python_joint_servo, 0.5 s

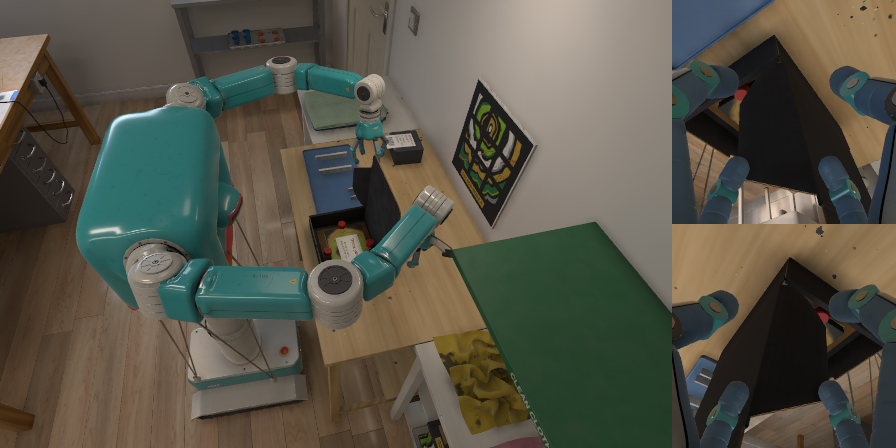R joints 88 37 -77 62 -75 82 48, 573 -139 245, -4 20 -98, -99 11 6, 70, tips 0 -42 123, 42 0 123, 0 42 123, -42 0 123. L joints 73 49 -57 78 -88 88 58, 549 217 244, 1 -22 -98, 96 26 -5, 71, tips 0 42 123, 42 0 123, 0 -42 123, -42 0 123. Torso joints 512. Base. Camera 296 -665 1058, 10 61 -78, 99 -16 0
right.servo_j([1.529, 0.645, -1.342, 1.083, -1.314, 1.425, 0.838])
right.gripper.move(0.070)
right.move_thumb(0.000, -0.042, 0.123)
right.move_index(0.042, 0.000, 0.123)
right.move_middle(0.000, 0.042, 0.123)
right.move_ring(-0.042, 0.000, 0.123)
left.servo_j([1.273, 0.851, -0.999, 1.364, -1.540, 1.542, 1.013])
left.gripper.move(0.071)
left.move_thumb(0.000, 0.042, 0.123)
left.move_index(0.042, 0.000, 0.123)
left.move_middle(0.000, -0.042, 0.123)
left.move_ring(-0.042, 0.000, 0.123)
torso.move(0.512)
base.move(0.000, 0.000, 0.000)

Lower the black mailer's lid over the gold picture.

right.servo_j([1.470, 0.605, -1.288, 1.070, -1.273, 1.333, 0.823])
right.gripper.move(0.071)
right.move_thumb(0.000, -0.042, 0.124)
right.move_ring(-0.043, 0.000, 0.123)
left.servo_j([1.222, 0.797, -0.961, 1.347, -1.512, 1.441, 1.007])
left.move_thumb(0.000, 0.042, 0.124)
left.move_ring(-0.042, 0.000, 0.124)
